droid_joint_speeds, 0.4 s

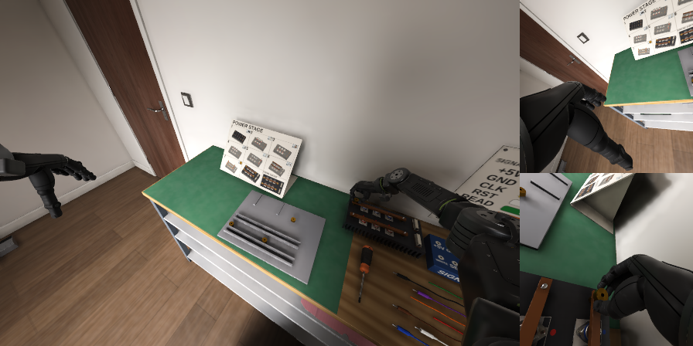R joints 63 57 -81 43 125 -47 -63, 579 -495 83, -1 -1 -100, 88 48 -1, 13, tips 12 25 105, 20 52 105, 5 50 105, -8 34 52, -17 33 47. L joints 156 85 -130 127 86 -80 42, 425 331 404, 0 0 -100, -100 0 0, 81, tips 13 10 103, 18 -89 104, 3 -90 105, -11 -90 102, -24 -88 86. Torso joints 836. Base. Camera 138 -11 663, 75 -10 -65, -13 -99 0

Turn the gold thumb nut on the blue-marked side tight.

[0.46, 0.18, -0.80, 0.78, -2.04, 0.51, 3.46, 0.99, 0.000, 0.006, -0.003, -0.001, -0.005, -0.002, 0.000, -0.003, -0.001, 0.000, 0.001, -0.006, -0.001, 0.000, -0.003, 0.00, 0.00, 0.00, -0.01, 0.00, 0.00, 0.00, 0.00, 0.000, 0.000, 0.000, 0.000, 0.000, 0.000, 0.000, 0.000, 0.000, 0.000, 0.000, 0.000, 0.000, 0.000, 0.000, 0.000, 0.000, 0.000, 0.000]
